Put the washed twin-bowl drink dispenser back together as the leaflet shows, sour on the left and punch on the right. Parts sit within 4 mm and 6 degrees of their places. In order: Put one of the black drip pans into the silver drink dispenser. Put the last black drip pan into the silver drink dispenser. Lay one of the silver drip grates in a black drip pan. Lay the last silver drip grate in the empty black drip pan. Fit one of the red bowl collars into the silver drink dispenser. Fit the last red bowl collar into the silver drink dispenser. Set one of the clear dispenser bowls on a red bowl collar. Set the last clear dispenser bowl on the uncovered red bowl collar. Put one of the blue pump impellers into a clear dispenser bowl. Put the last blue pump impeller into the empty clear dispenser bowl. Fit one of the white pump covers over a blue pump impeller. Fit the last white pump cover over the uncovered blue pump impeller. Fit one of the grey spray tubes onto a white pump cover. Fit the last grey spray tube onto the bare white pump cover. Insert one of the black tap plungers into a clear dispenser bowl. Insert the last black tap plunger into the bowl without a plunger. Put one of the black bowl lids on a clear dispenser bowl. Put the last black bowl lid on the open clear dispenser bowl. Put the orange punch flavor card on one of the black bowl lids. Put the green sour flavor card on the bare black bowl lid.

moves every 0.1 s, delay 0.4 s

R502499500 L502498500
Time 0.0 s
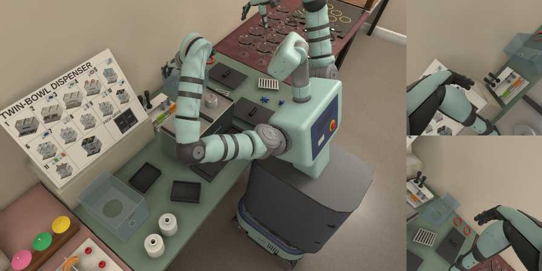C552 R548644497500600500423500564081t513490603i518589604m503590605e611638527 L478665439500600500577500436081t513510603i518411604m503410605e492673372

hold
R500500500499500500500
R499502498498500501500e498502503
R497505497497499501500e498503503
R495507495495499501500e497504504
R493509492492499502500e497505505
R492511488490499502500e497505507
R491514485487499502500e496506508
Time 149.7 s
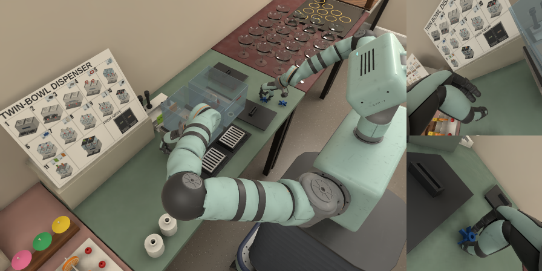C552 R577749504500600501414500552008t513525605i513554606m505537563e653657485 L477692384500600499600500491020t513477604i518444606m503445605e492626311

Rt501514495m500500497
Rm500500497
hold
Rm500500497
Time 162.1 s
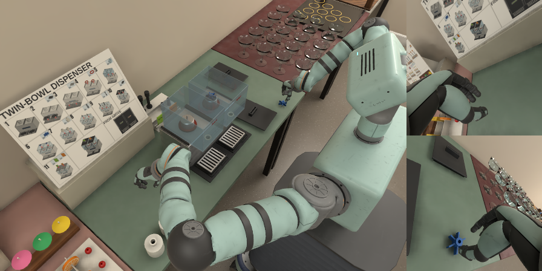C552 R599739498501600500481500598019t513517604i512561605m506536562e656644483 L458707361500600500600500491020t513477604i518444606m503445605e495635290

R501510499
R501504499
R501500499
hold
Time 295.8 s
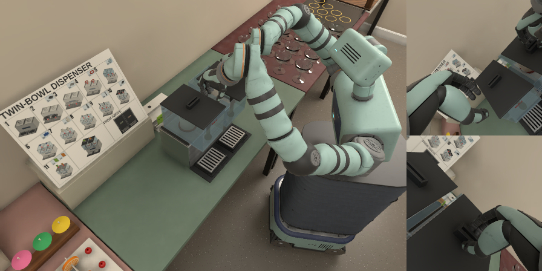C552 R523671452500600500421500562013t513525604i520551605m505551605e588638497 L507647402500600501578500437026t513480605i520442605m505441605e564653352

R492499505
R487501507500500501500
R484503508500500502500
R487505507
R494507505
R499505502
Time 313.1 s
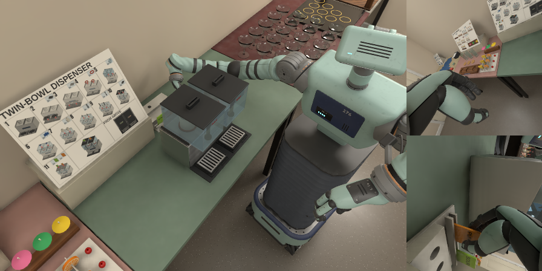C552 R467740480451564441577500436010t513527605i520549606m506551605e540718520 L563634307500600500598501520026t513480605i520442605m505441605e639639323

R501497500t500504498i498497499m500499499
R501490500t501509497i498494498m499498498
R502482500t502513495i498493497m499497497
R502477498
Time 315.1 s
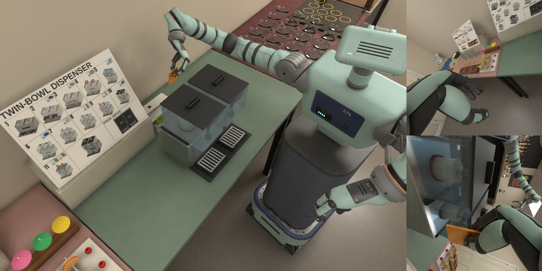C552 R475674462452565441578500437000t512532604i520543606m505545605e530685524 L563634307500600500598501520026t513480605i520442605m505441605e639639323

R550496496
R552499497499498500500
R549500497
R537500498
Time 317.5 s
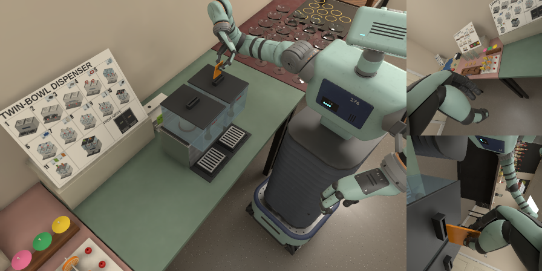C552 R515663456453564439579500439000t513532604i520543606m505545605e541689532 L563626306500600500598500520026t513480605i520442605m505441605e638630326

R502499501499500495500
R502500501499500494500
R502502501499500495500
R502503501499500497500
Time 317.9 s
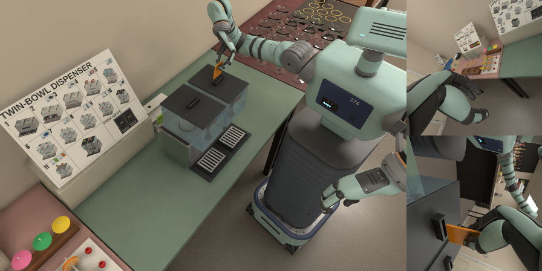C552 R515663456455565439579498439000t513532604i520543606m505545605e541689532 L563625307500600500598501520026t513480605i520442605m505441605e638630326

R502501500
hold
R502499500
hold
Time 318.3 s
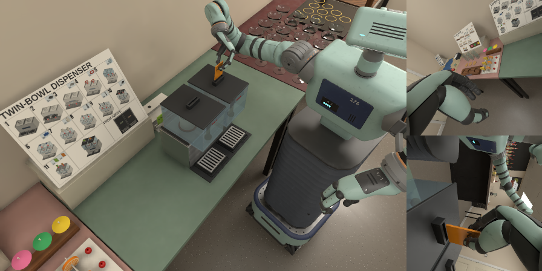C552 R515664456460567438579491439000t513532604i520543606m505545605e542689532 L563625307500600500598501520026t513480605i520442605m505441605e638630326

hold
hold
R501499500500499500500
R501501499
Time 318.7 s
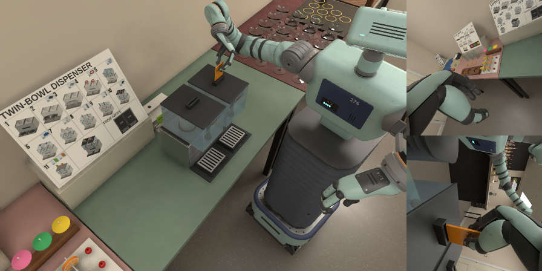C552 R515665456460567438578490439000t513532604i520543606m505545605e542690532 L563625307500600500598501520026t513480605i520442605m505441605e638630326

R502503499
R502504500
R502504501
R502504501
R502504500
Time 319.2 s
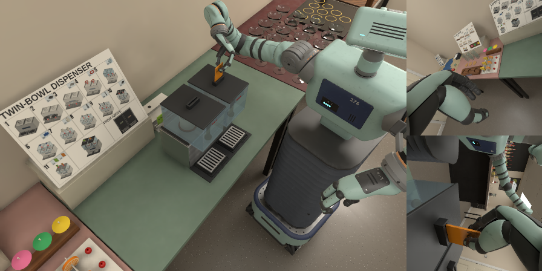C552 R515666456461567437579490440000t513532604i520543606m505545605e542691532 L563625307500600500598501520026t513480605i520442605m505441605e638630326

R501503499
R501503499
hold
hold
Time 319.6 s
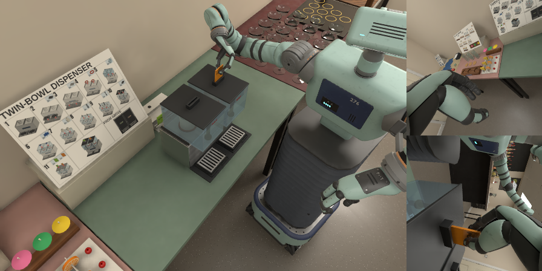C552 R515668456461567437579490440000t513532604i520543606m505545605e543693532 L563625307500600500598501520026t513480605i520442605m505441605e638630326

hold
Rt501506498i499496498m500498499
Rt499500500i500499500m500499500
Rt500499500i500501500m500501500
Rt500499500i500502500m500502500
Rt501498500i500504501m500503500
Rt501498500i500503500m500503500
Rt500492500i500510499m500508500
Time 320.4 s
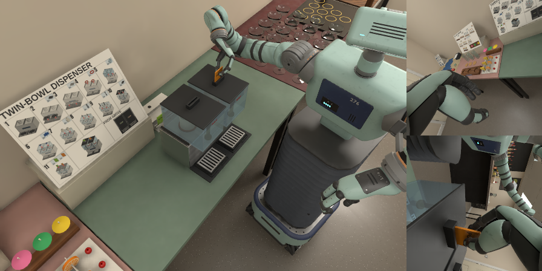C552 R515670456461567437579490439001t513531604i520544606m506545605e544694532 L563625307500600500598501520026t513480605i520442605m505441605e638630326

Ri500510499m500508500
Rt500495500
Rm500503500
Ri500501500
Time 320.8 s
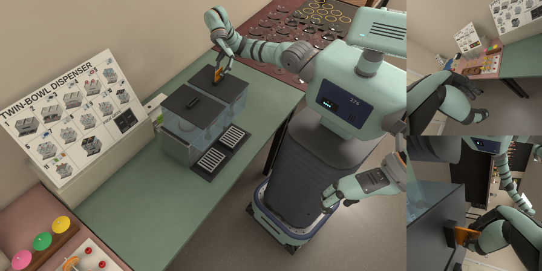C552 R515670456461567438579490439006t513529604i520547606m506548605e544694532 L563625307500600500598501520026t513480605i520442605m505441605e638630326

hold
hold
hold
hold
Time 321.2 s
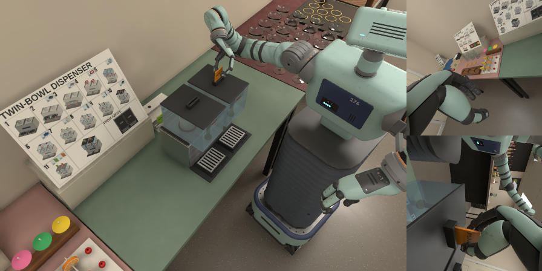C552 R515670456461567437579490439021t513523604i520557605m506556605e544694532 L563625307500600500598501520026t513480605i520442605m505441605e638630326

hold
R502495500
R502487500
R501480500
R500478500
R497479498
R490482496
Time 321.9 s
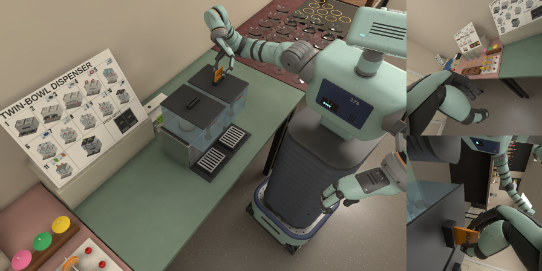C552 R515669456461567437579490440022t513522604i520557605m506556605e544694532 L563625307500600500598501520026t513480605i520442605m505441605e638630326

R480486494
R469492491 L501499500
R460497488500501501500
R454501486500501502500
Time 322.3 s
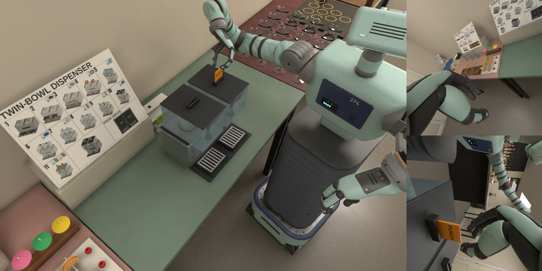C552 R514660455461568438579490440022t513522604i520557605m506556605e541686532 L563625307499600500598501520026t513480605i520442605m505441605e638630326

R452503488499501503500
R452505492
R456508498500502503500
R462511504
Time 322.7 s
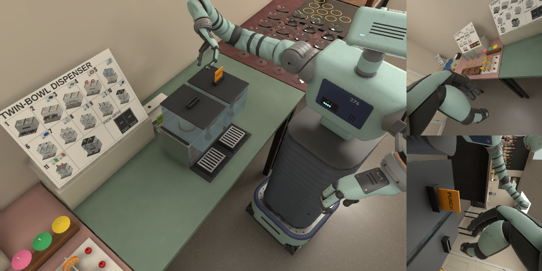C552 R498658451461568438579490440022t513522604i520557605m506556605e535678528 L563625307500600500598501520026t513480605i520442605m505441605e638630326

R467517508500501503500
R470526511500501503500
R474535511
R478543510500501502500
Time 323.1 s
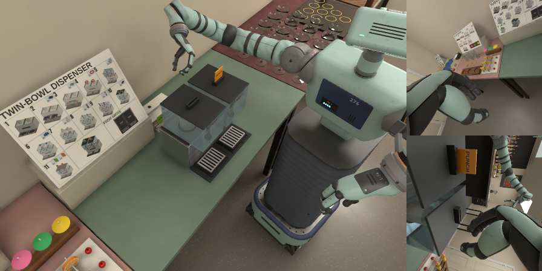C552 R477661449458566438579492439022t513522604i520557605m506556605e528672520 L563625306500600500598501520026t513480605i520442605m505441605e638630326

R483548510500501503500
R489550511501501503500
R493550511501501502500
R495550511501501502500
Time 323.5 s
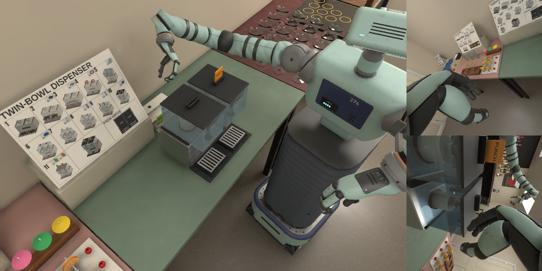C552 R464675453456565438579494439022t513522604i520557605m506556605e525676514 L563625307499600500598501520026t513480605i520442605m505441605e638630326

R496550511501501502500
R497550511500501502500
R497549510500501502500
R496546510
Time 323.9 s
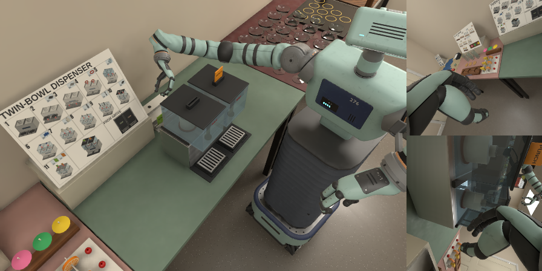C552 R458698458453563438578497438022t513522604i520557605m506556605e526687513 L563625307499600500598501520026t513480605i520442605m505441605e638630326

R497538508501501501500
R499526506
R501514504
hold
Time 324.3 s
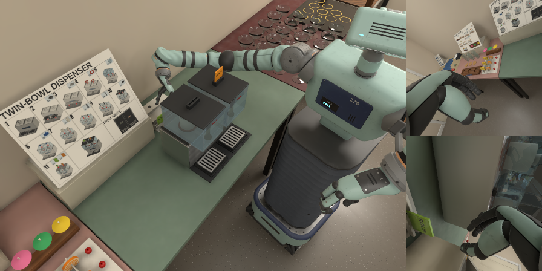C552 R456720463451562438578498437022t513522604i520557605m506556605e529698511 L563625307500600500598501520026t513480605i520442605m505441605e638630326

R501499500
hold
hold
R501501499500500501500
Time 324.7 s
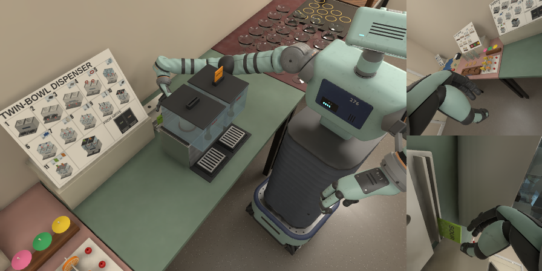C552 R455731465450562439577499436022t513522604i520557605m506556605e529702507 L563625307500600500598501520026t513480605i520442605m505441605e638630326

R501506499500500502500
R501510500
R501514500
R502513499
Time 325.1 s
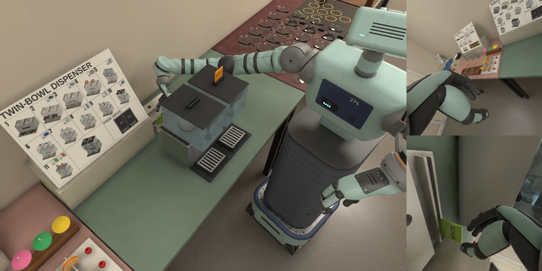C552 R454732465450562439577499436022t513522604i520557605m506556605e529702507 L563625307500600500598501520026t513480605i520442605m505441605e638630326

R502509500
hold
R502499500
hold
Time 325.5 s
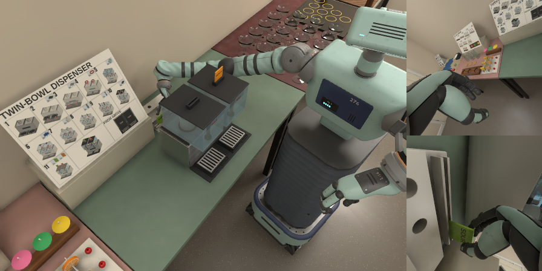C552 R454738465449561439577500436022t513522604i520557605m506556605e529703505 L563625307500600500598501520026t513480605i520442605m505441605e638630326

hold
Rt500503500i500497500m500498500
Rt500505500i500494500m500495500
Rt500505500
Rt500505500i500494500m500495500
Rt500504500i500494500m500495500
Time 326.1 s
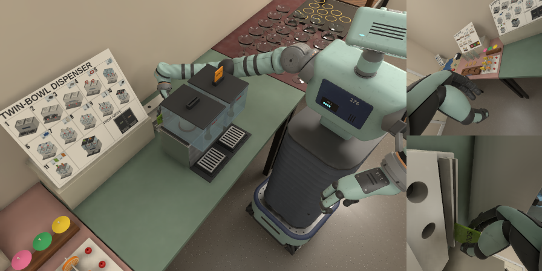C552 R454740465449561439577501436022t513522604i520557605m506556605e529704504 L563625307500600500598501520026t513480605i520442605m505441605e638630326

Rt500504500i500494500m500495500
Rt500504500i500494500m500495500
Rt500505500i500495499m500495500
Rt500502500i499498499m500495500
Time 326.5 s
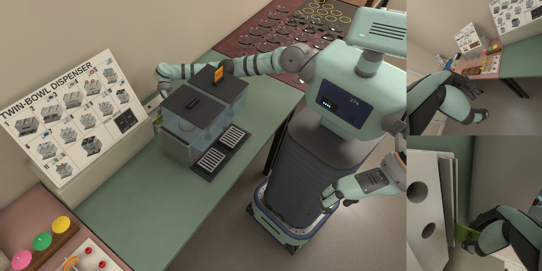C552 R454740465449561439577501436011t513527605i520551606m506551605e529704504 L563625307500600500598501520026t513480605i520442605m505441605e638630326

Rt500505498i499496498m500499499
Rt501510496i498494498m499498498
Rt501513495i498493498m499497497
Rm499496497
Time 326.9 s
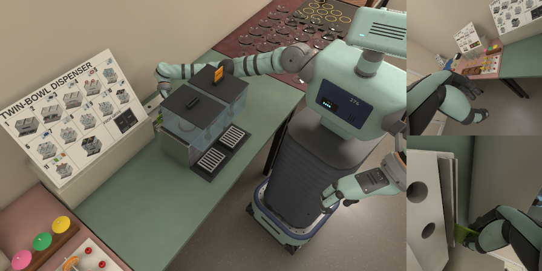C552 R454740465449561439577501436002t513531605i521545606m506545605e529704504 L563625307500600500598501520026t513480605i520442605m505441605e638630326

Ri498492497m500495497
Rm500495498
hold
hold
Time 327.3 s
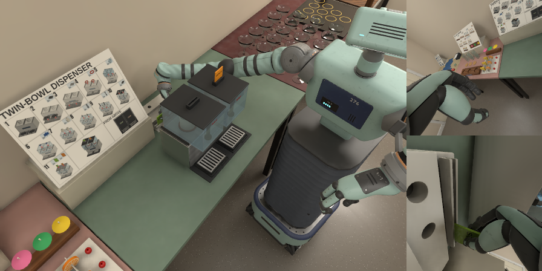C552 R454740465449561439577500436000t513532604i520545606m505545605e529704504 L563625307500600500598501520026t513480605i520442605m505441605e638630326

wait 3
R502497500
R502491500
R501483500
R502478499
R503474498
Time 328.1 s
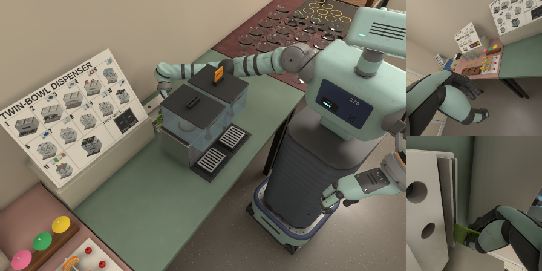C552 R454740465449561439577500436000t513532604i521544606m506545605e529704504 L563625307500600500598501520026t513480605i520442605m505441605e638630326

R505466497
R507457495500499500500
R508451493
R509449492
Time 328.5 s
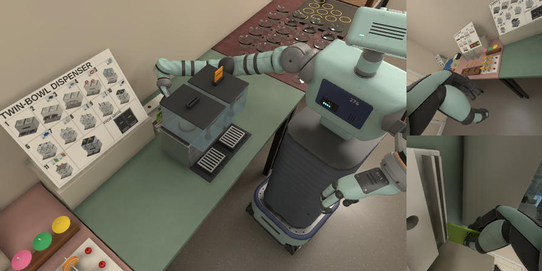C552 R454733465449561439577501436000t513532604i521544606m506545605e529703506 L563625307500600500598501520026t513480605i520442605m505441605e638630326

R510448491
R510447490
R511448489e494475506
R513449488499499500500
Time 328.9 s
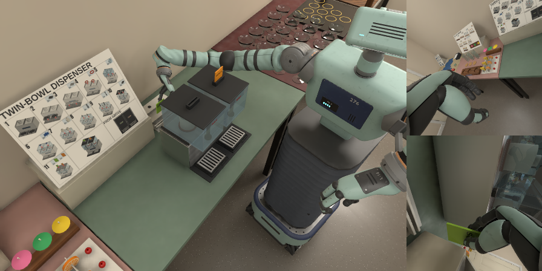C552 R457714462450562439577501437000t513532604i521544606m506545605e530698512 L563625307500600500598501520026t513480605i520442605m505441605e638630326

R515450487
R517452485500499500500
R520455481
R523458479
